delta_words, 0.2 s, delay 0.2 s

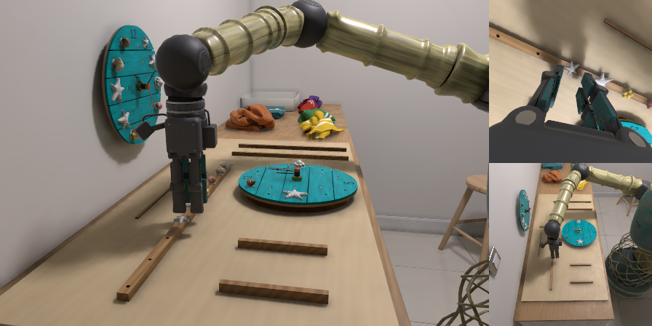R -97 250 639, 0 100 0, 6 0 100, 34. Base. Camera 317, 0 28 96, 100 1 0

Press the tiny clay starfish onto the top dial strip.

R left 2 down 3 away 1 tipaway 0 B500500500
